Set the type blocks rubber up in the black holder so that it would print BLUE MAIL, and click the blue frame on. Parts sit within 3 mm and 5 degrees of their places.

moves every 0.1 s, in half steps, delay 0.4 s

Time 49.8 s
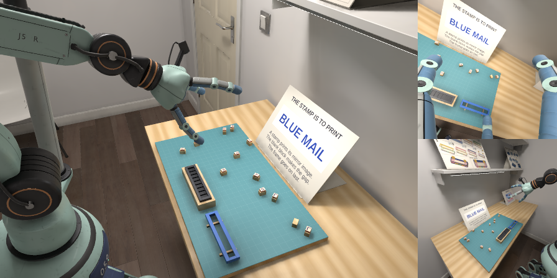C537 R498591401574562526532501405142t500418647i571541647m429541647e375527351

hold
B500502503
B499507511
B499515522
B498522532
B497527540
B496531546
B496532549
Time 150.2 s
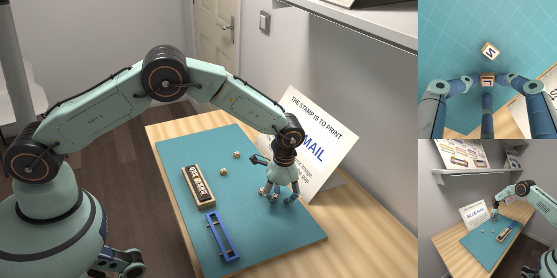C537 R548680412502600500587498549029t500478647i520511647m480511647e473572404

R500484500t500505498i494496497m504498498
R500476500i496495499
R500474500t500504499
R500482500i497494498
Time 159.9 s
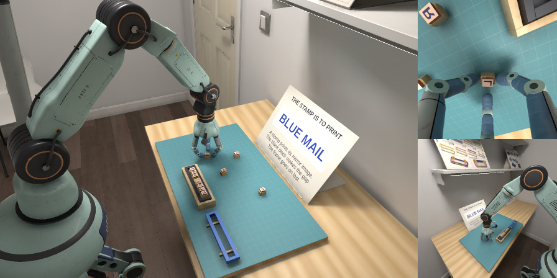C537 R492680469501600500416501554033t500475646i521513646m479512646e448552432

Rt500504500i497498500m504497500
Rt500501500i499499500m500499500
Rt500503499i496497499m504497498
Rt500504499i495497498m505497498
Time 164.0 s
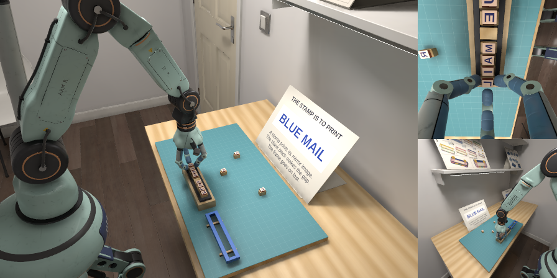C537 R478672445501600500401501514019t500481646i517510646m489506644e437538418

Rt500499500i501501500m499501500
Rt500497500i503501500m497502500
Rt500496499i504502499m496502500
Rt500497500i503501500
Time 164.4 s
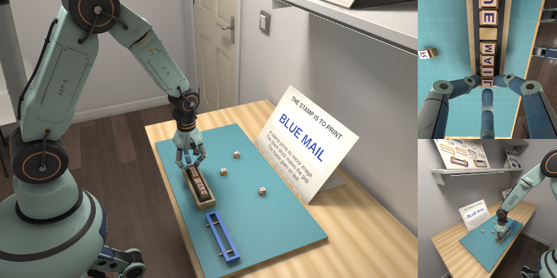C537 R478672444501600500401501514019t500481646i517510646m489506644e437538418

Rt500498500i501500500m495503501
Rm495503502
R500498500m495503502
R500490500i500500501m496502502
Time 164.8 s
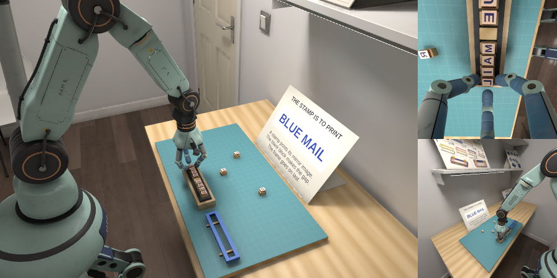C537 R478672445501600500401501514024t500478647i519512646m487508644e437538418

R500478500t500494500i506503501m492504501
R501468494502502497500t500483500i515509500m484509500
R504468486505504491500i514508500m485508500
R514478464509508485500
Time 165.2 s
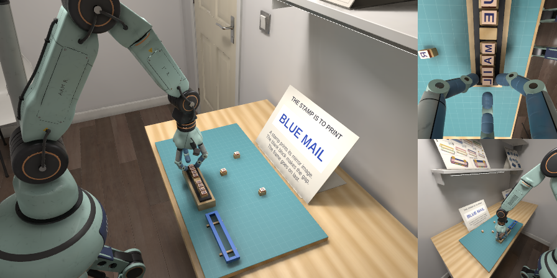C537 R478672444501600500401501514030t500476647i520512646m482511646e436538417

R524490437512514477500
R534498413511520474500
R541500396509526473500
R546500388506528478500m500501500
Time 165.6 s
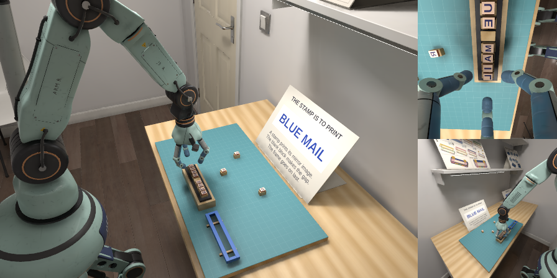C537 R479666443504600502401504516057t500463647i531518647m469518646e432534414

R549500383501528487500
R552502382496528500500
R552504378496528511500
R550506385497528521500
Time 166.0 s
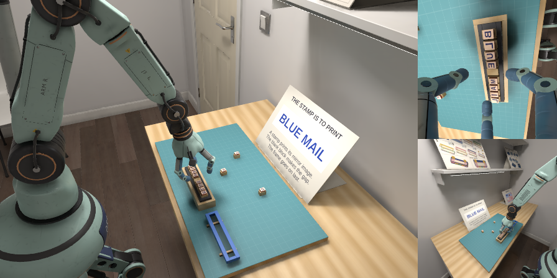C537 R486665426523597508407520531066t500459647i535520647m464520646e428531406

R548510393497526528500
R538522418499520529500
R528532442500514528500
R516532470499506518500
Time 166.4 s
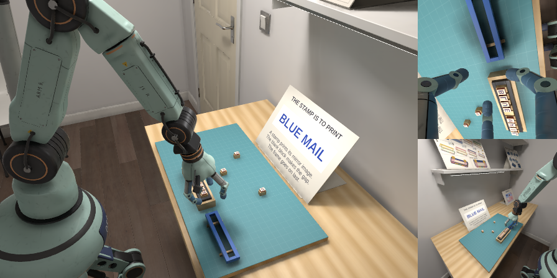C537 R497665400526597503416521550066t500459647i535520647m465521646e432532399

R506526490499502509500
R501514498
hold
hold
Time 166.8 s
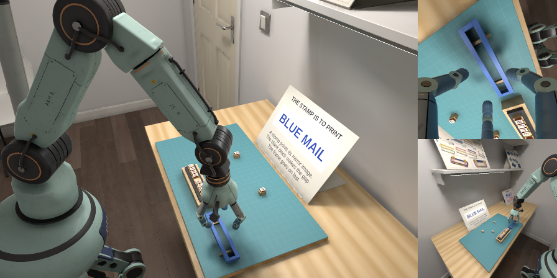C537 R505669381505600501422503562066t500459647i535520647m465521646e447540392

R500510500497500501500
R499520497
R499526497
R499526497
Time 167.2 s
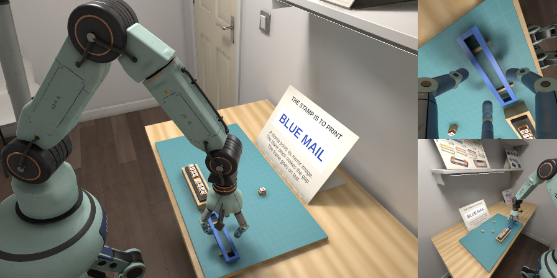C537 R506673380501600501422500563066t500459647i535520647m465521646e451543391

R500520500
R500516500
hold
hold
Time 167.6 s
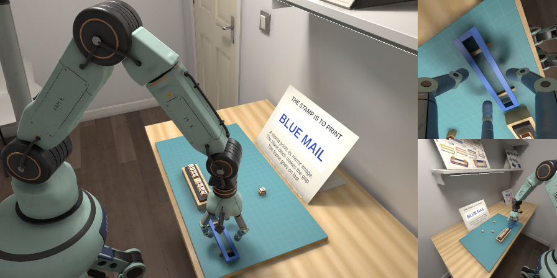C537 R505677379500600499422501563066t500459647i535520647m465521646e453545391

Rt500506500i496497500m505497500
Rt500510500m508495500
Rt500505500i495497500m504497500
Rt500505500i495498500m504497500
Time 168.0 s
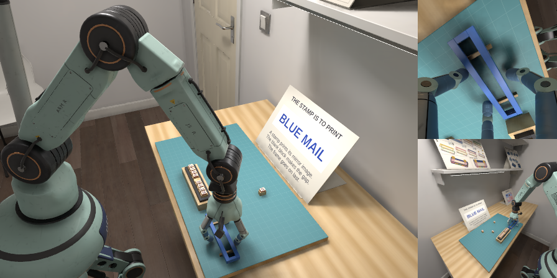C537 R505680379500600499422501563066t500459647i535520647m465521646e455547391

Ri495498500m503498500
Rt500503499i496498499m504498499
Rt500505498i493496497m507497498
hold
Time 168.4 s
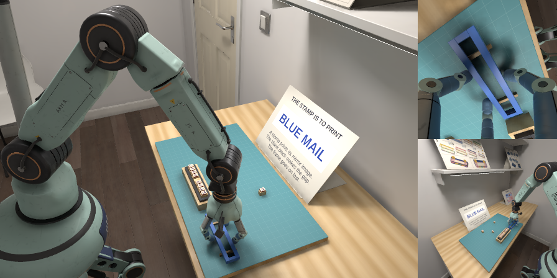C537 R505680379501600499422501563054t500467647i532518647m470517646e455547391

R500498500t500506499i492495498m507497499
R500488500i492495498m506498499
R500478500
R500468500t500504499i493495498m505500499
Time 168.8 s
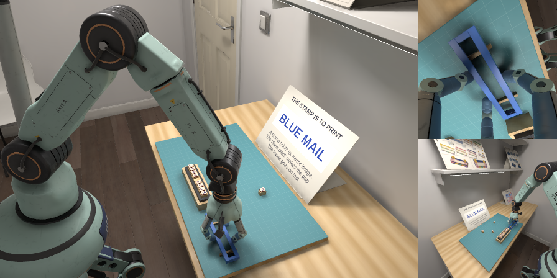C537 R505680379501600499422501563049t500469646i530517646m472515646e455547391

R500464500
R500476500
hold
R500500500
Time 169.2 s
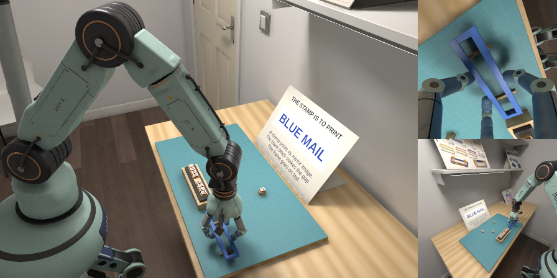C537 R505677379501600499422501563047t500470646i530518646m474514646e453546391

hold
R500498500
R500488500i493494498m505501499
R500474500
R497462505500500493500
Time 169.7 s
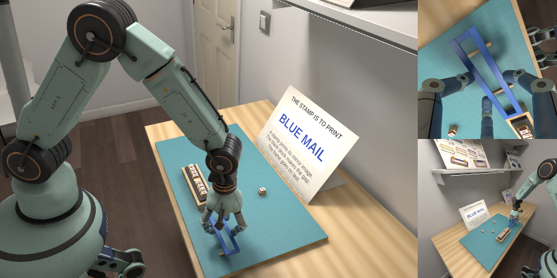C537 R505672379501600499422501563047t500470646i530518647m474514646e450543391

R493456515498500485500i492496498m504497499
R483464536499500474500
R472478562502500466500
R461490593505500468500
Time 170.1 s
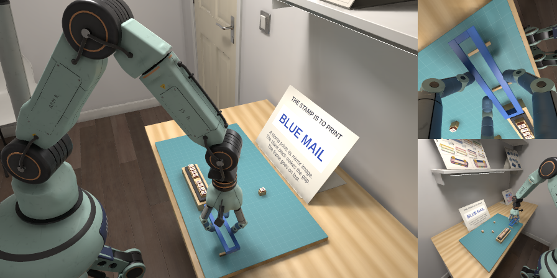C537 R505669379501600499422501563047t500470646i531517647m474515646e448542391

R453496614509500477500i492495498m505500499
R451500620509498496500
R454500624506498513500
R461504612501500526500
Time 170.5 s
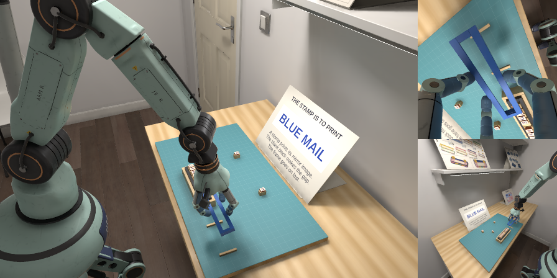C537 R501662390522597499424518563047t500470646i530518647m474513646e436533396

R469510591496500535500t500503499i493495498m504501499
R483518560495500532500
R493524531495500525500i494495498
R497526512498500515500i493495498
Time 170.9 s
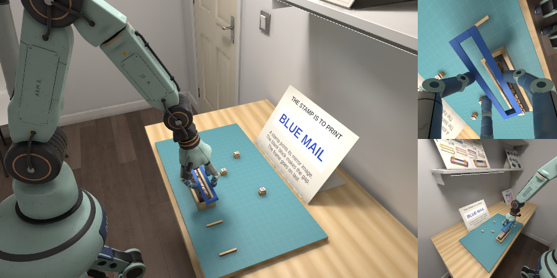C537 R491662416522597504424515563046t500471646i530518647m474513646e427530403

R498526503
R500520500i492494498m505500499
R500512500
R500506500
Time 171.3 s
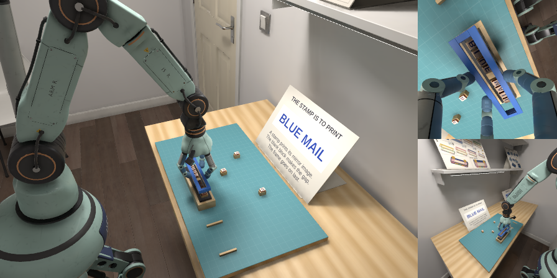C537 R487666427502600500423502563047t500471646i531517647m475514646e434534409

Ri492495498
Ri491496498m504499499
hold
hold
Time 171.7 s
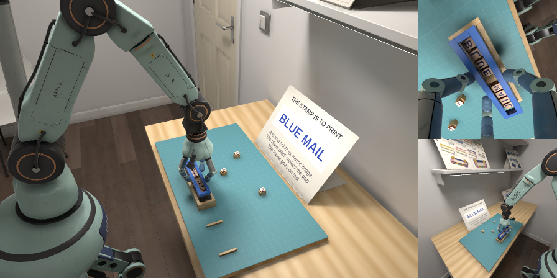C537 R487670428501600500423501563046t500471646i531517647m475514646e438537410

R500502500
R502504501497500501500
R502504501
R500504500i493495498m504500499
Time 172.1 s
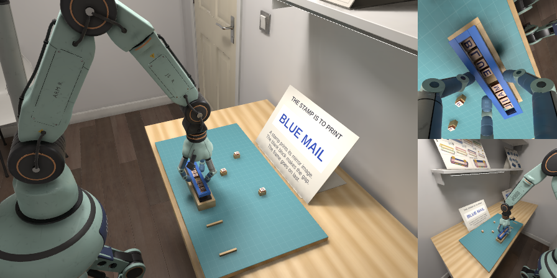C537 R487670428501600500423501563046t500471646i530518647m475513646e438537410

R500504500
R500506500
R500508500
R500508500
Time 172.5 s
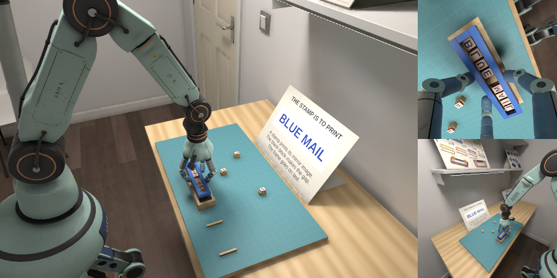C537 R487671428501600499423501563046t500471646i530518647m475513646e439537411

R500508500
Ri492495498
Rm504501499
hold
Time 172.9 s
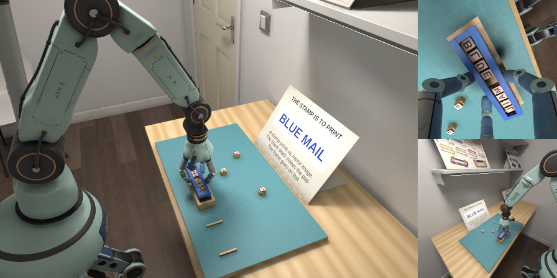C537 R487672428501600499423501563046t500471646i530517646m475513646e440538411

R500504500
R500500500
R500494500
R500492500
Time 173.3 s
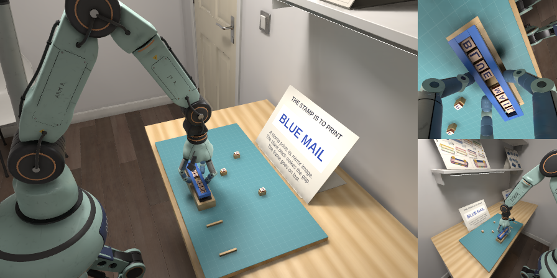C537 R487672428501600499423501563045t500471646i530517646m475513645e440538411

R500492500
R500494500
hold
Ri492494498m504502499
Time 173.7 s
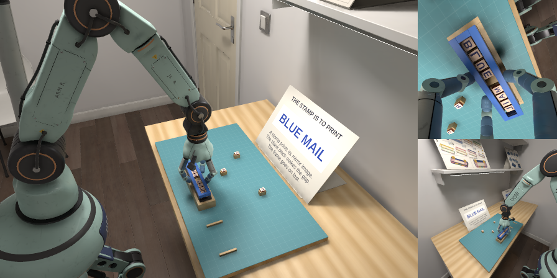C537 R487671428501600499423501563046t500471646i531517647m475513645e439538411

hold
hold
R500504500497500501500
R502506501496498502500i491496497m503499499
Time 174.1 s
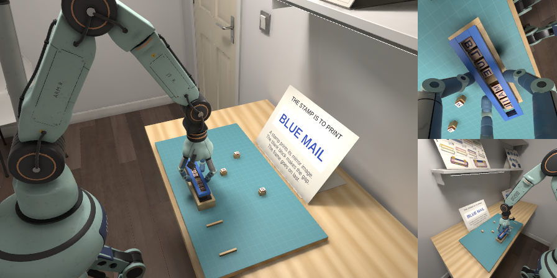C537 R487670428501600499423501563046t500471646i531517647m475513645e439537411

R502506501
R500504500
R498506499
R500506500t500503499i493495498m504501499
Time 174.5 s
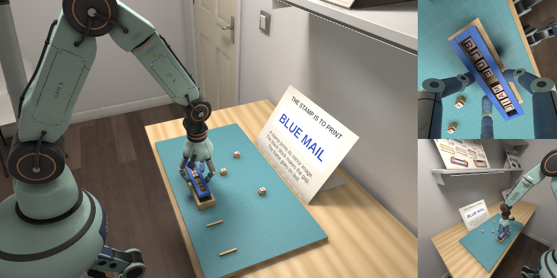C537 R487671428500600498423502563046t500471646i531517647m476513645e439537411

R500506500
R500508500
hold
hold
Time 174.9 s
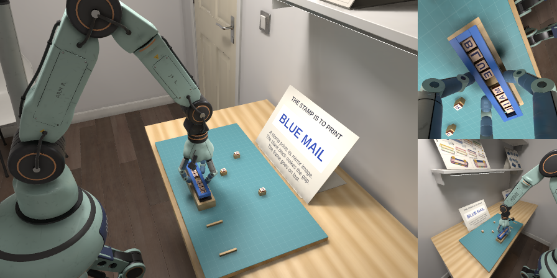C537 R487672428500600497422502563045t500471646i530518646m475512645e440538411

hold
R500500500
R500496500i493494499m504502500
R500492500
R498492499
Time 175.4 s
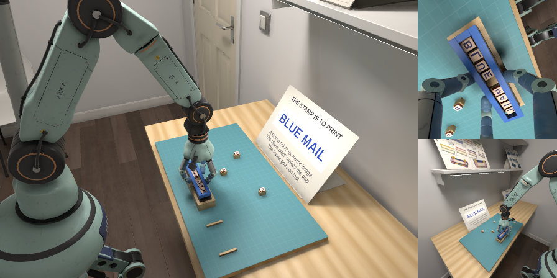C537 R487672428500600497422501563045t500472645i530518646m475512645e441538412

R498494499
R500498500i491496497m503499499
hold
hold
